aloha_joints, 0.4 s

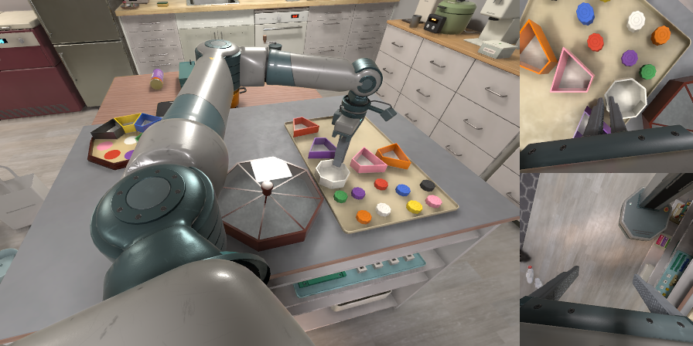R joints -13 125 28 118 -55 85 -142, 438 -394 294, 0 0 -100, 0 100 0, 128. L joints 92 66 -96 101 90 -86 153, 571 454 44, 0 0 -100, -88 -47 0, 12. Torso joints 645. Base. Head 62 44. Camera 93 73 535, 33 63 -70, 88 -47 0
[1.610, 1.156, -1.670, 1.761, 1.575, -1.502, 2.666, 0.10, -0.219, 2.173, 0.493, 2.053, -0.952, 1.480, -2.470, 1.00, 0.645, 0.000, 0.000, 0.000, 1.083, 0.770]

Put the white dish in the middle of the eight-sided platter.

[1.596, 1.156, -1.672, 1.761, 1.566, -1.486, 2.667, 0.10, -0.219, 2.173, 0.493, 2.053, -0.952, 1.480, -2.470, 1.00, 0.645, 0.000, 0.000, 0.000, 1.082, 0.769]
